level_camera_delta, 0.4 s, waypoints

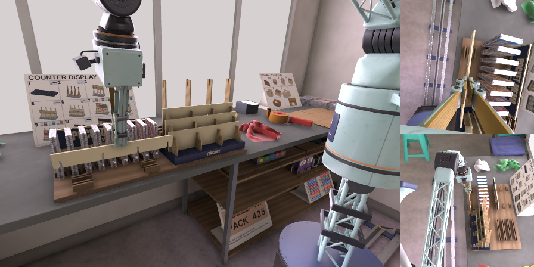R -211 214 531, -12 98 17, -53 -20 82, 4. Base. Camera 354, 1 34 94, 100 -4 0

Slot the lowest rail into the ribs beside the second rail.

R625484582496500496496 B500500500
